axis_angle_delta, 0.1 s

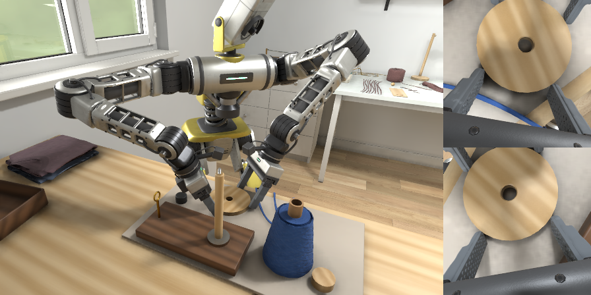R 397 -174 23, 1 45 -89, 100 -2 0, 83. L 399 -68 23, -1 -44 -90, -100 2 0, 81. Base. Camera 974 -346 495, -84 29 -46, 32 95 2

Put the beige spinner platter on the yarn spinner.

right position: 0.0 0.3 2.5; rotation: 0.85 -0.49 0.21 0.4; gripper: 7.9
left position: -0.1 -0.4 2.6; rotation: -0.77 -0.30 -0.56 0.9; gripper: 7.9
base: 0.0 0.0 0.0
